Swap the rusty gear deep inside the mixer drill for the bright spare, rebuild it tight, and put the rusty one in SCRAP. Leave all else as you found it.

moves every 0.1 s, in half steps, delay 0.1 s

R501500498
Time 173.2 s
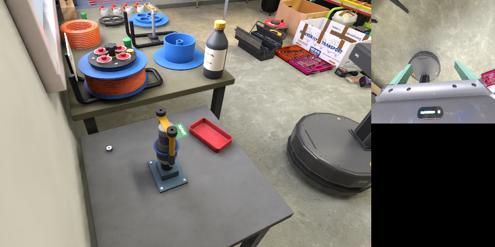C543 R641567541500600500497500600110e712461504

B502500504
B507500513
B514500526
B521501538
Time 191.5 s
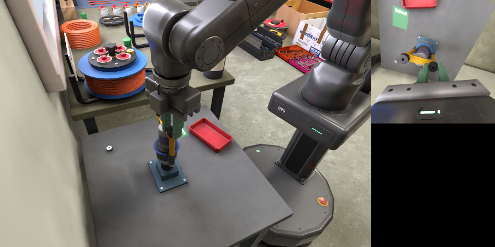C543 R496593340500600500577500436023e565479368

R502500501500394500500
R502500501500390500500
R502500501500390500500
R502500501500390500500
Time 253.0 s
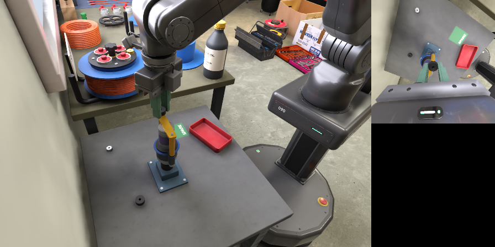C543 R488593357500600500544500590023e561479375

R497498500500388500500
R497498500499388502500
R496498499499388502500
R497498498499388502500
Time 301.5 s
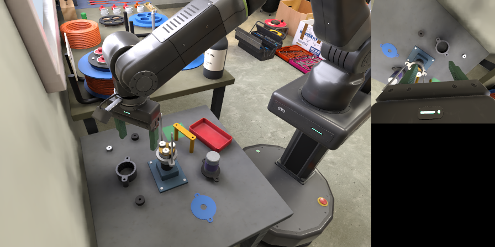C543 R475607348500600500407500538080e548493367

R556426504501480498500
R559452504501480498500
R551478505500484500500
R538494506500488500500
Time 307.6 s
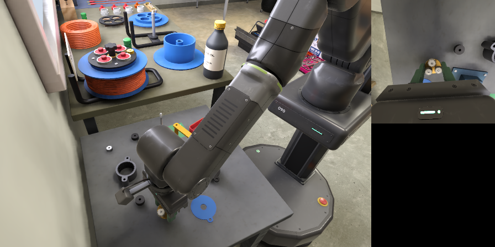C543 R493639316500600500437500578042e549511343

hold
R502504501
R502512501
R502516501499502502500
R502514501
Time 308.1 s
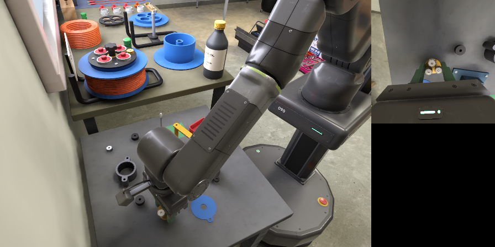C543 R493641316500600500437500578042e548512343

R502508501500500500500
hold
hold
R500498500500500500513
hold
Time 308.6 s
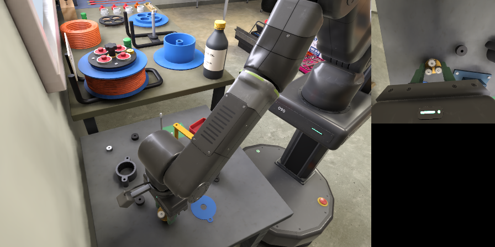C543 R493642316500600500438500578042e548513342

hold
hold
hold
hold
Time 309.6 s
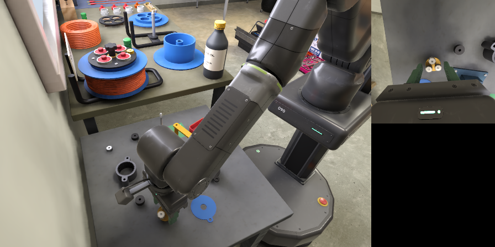C543 R493638316500600500438500578055e549511343

R504406528498504503500
R504402538496508505500
R505398544496510505500
R504398545498508503500
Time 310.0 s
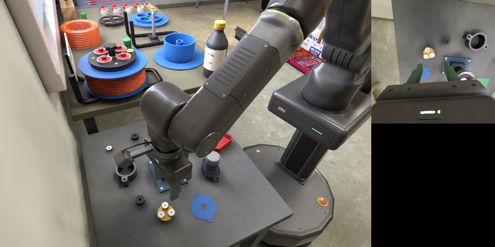C543 R493617323497600497441500581055e555496351

R504400542496508505500
R505402544496508505500
R504418548498510506500
R505440554498510506500
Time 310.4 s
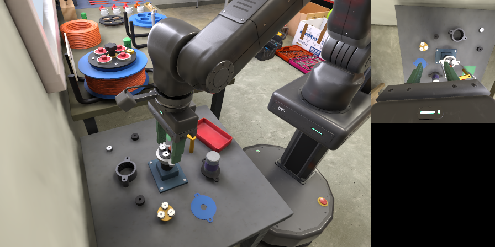C543 R494595332493600495447500584055e564481363

R506468566497512508500
R507490578496516509500
R507500565494514508500
R504500542496508505500
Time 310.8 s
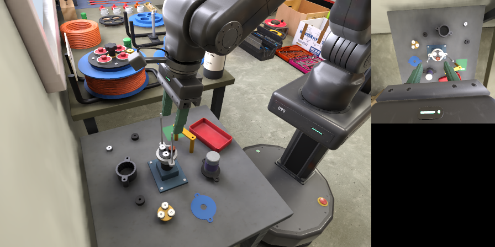C543 R495590347486599493456500590055e571473373

R501500518
R501500506
hold
hold
R503512500500500503471
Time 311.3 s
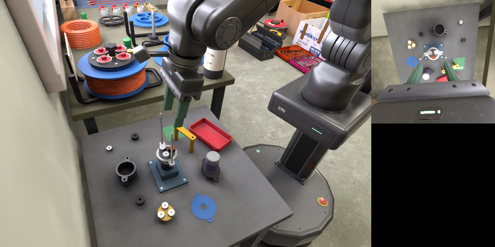C543 R495590351485599492457500591055e572472376

R504530501
R503550500500500500500
R502562501
R502568501
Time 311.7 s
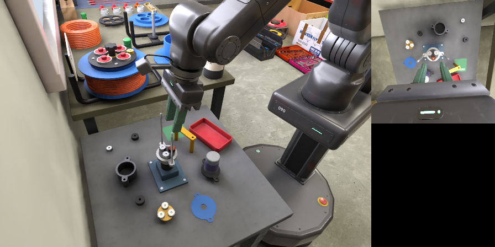C543 R495598351484598493457500590026e569474374

R502570501
R502568501
R502564501
R502546501
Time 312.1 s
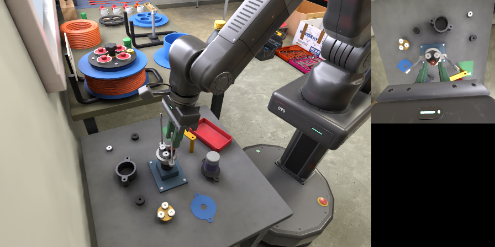C543 R495614351484598493457500590026e560481369

R502528501
R503512500
hold
hold
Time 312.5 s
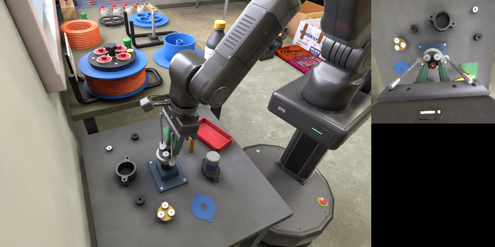C543 R495620351484598493457500591026e556486367

hold
R502498501500500500474
hold
hold
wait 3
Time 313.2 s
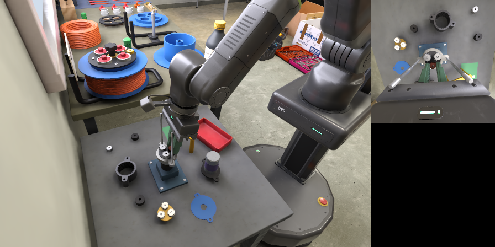C543 R496620351484598493457500591016e556486367

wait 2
R500490500
R500482500
R500474500
R502468501
R503464502
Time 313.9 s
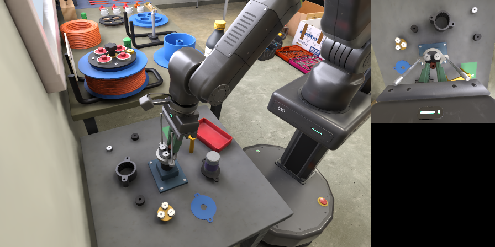C543 R495618351485599493457500591016e557484367

R507466508500496500500
R515482521500486500500
R526500539500476500500
R539520558500466500500
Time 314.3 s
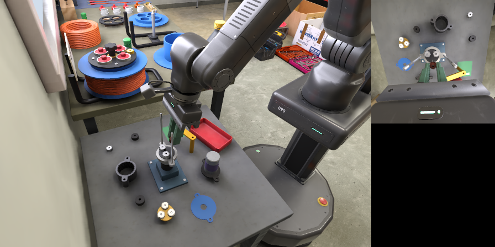C543 R497611353484598492453500588016e561480371

R549534571500456500500
R553542579500452500500
R554544582502450501500
R555548580502450501500
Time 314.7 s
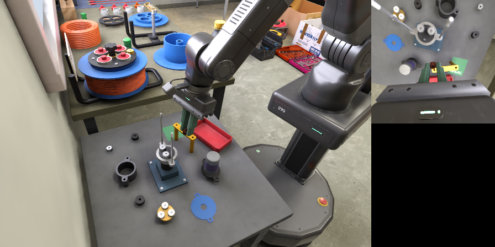C543 R506618367487598487429500570016e559479378

R553550576501450498500
R548552573501454498500
R542550564500460500500
R531536545502472501500
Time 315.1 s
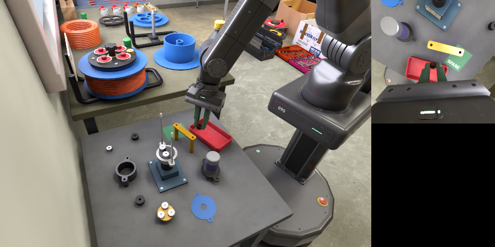C543 R517629384493598484408500540016e551483386

R520520527502482501500
R512510511
hold
R503498500500498500500
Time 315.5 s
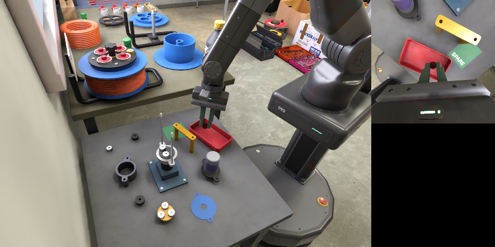C543 R522635391495598483404500526016e546487390

hold
R500498500
R500500500
R502508501
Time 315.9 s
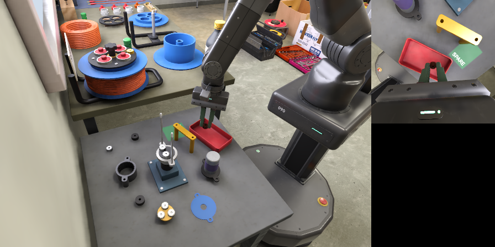C543 R522635391495598483403500525016e546487390

R503516500
R501526498
R501532498
R502528501
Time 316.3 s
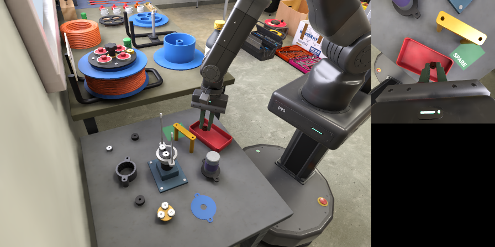C543 R522639391495598483403500526016e543490390

R502518501
hold
hold
R503500500500500500513
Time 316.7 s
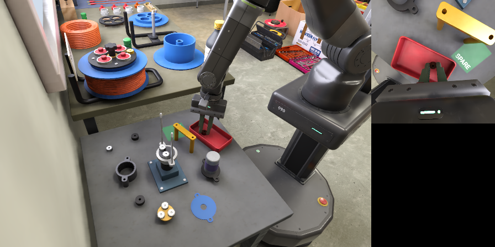C543 R522643391495598483403500526016e540494390

hold
hold
hold
hold
hold
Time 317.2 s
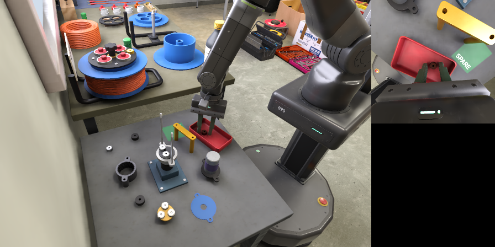C543 R522643391495598483403500526029e539494390

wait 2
R500486500
R498470499
R488452496500504500500
R472442491500506500500
R446440485500508500500
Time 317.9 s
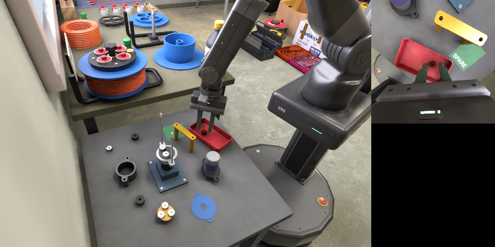C543 R520638391495598483404500527029e544489390

R424444479500512500500
R412458475500514500500
R406472473500516500500
R403484473500516500500
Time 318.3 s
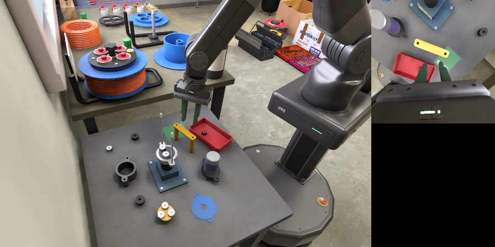C543 R505626386494598483406500535029e549484389

R403496473499516502500
R403510473500516503500
R405520474502516501500
R406526473499514502500
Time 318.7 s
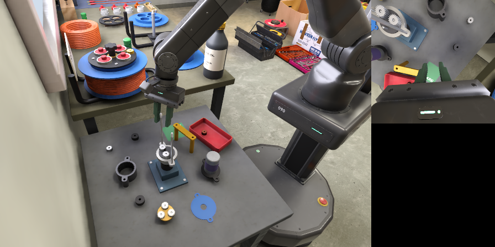C543 R483625381492598485411500546029e542492386

R406530473499514502500
R407530474499516502500
R407528474500516500500
R413526476500514500500
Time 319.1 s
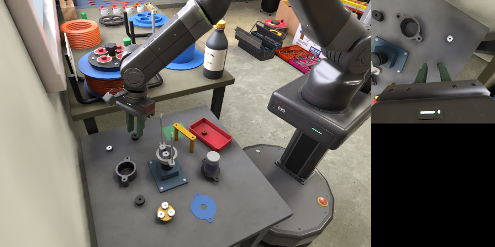C543 R462632375491598485417500556029e532506383

R424524479500512503500
R443516486500510503500
R467508491499506502500
R486502495
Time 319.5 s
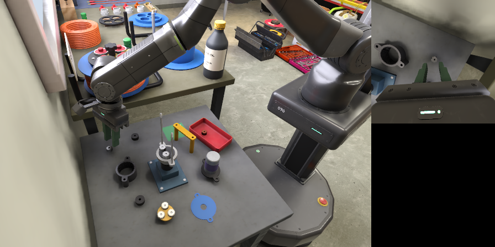C543 R445637370489599487423500563029e524521380

hold
R500498500
hold
hold
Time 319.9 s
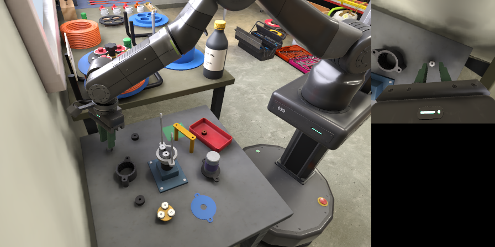C543 R443638370489598486423500564029e523523380

R506502499
R507506498
R505516496
R504522498
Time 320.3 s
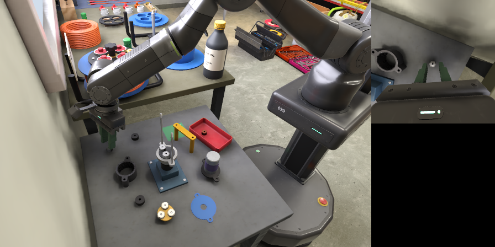C543 R444639369489598486423500564029e523523380

R503522500
R502516501
hold
R503500500
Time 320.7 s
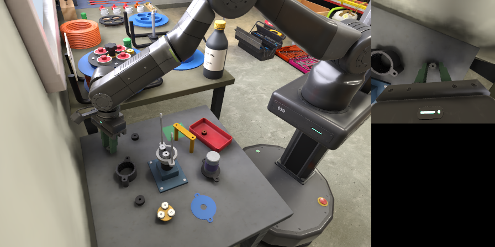C543 R444644369489598486423500564029e522526379

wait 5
R501496498
hold
hold
hold
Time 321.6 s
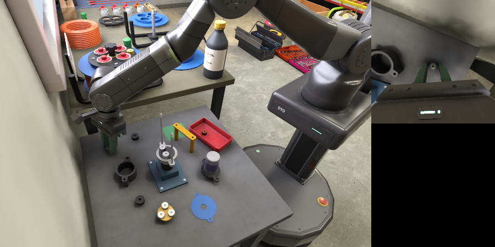C543 R444644369489598486423500564029e522526379

R503498500500500500471
hold
hold
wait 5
R507490490500502500500
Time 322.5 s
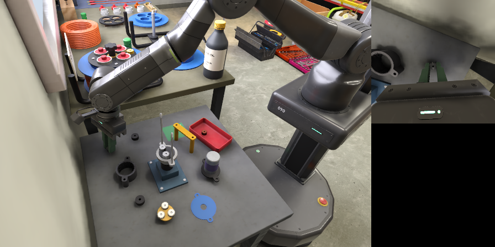C543 R444644369489598486423500564016e522526379

R514478481500504500500
R526460462502508501500
R538446449500512500500
R547432443500514500500
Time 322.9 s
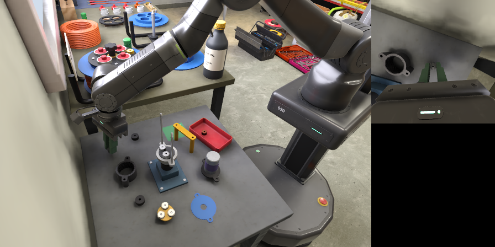C543 R448638363488598487426500568016e525521376

R552426444500516500500
R558424448500516500500
R564426458500516500500
R569426467500516500500
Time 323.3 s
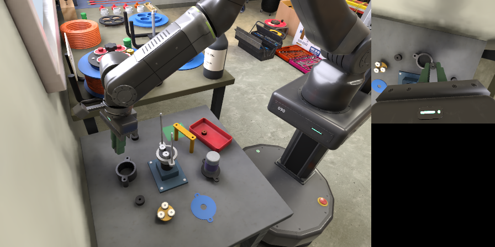C543 R459622351486598489435500576016e535506370

R575426473500518500500
R579428484498518499500
R580432492498516499500
R576438501501516498500
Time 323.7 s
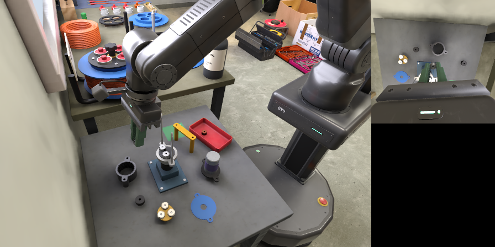C543 R475607347485598490446500584016e550490369

R571452508501514498500
R560486512500512500500
R549522514500508500500
R542554514500506500500
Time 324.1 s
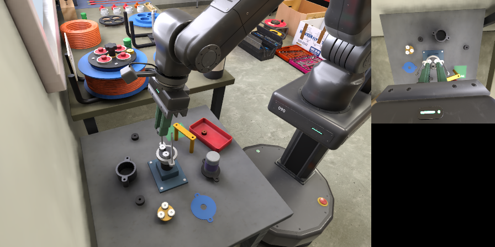C543 R490600348484598492454500589016e563479372

R535566513500506500500
R521556508
R509536504500502500500
R503518502
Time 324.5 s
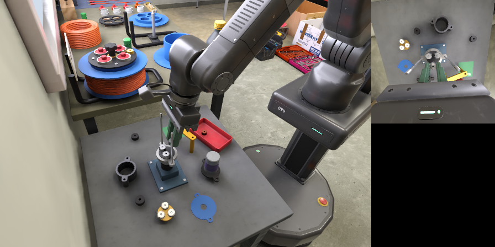C543 R495613350484598493457500590016e561481369

hold
hold
hold
R502508501
R502520501
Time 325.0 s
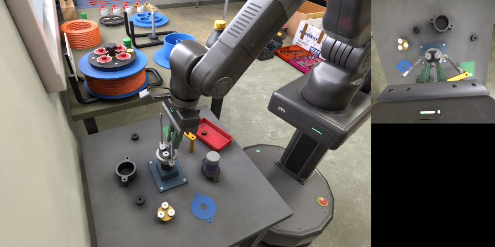C543 R496614350484598493458500591016e559483368

R502524501
R502522501
hold
hold
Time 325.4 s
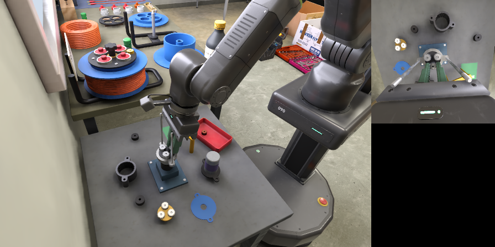C543 R495619351483598493458500591016e557485367

R503500500
hold
R503500500500500500510
hold
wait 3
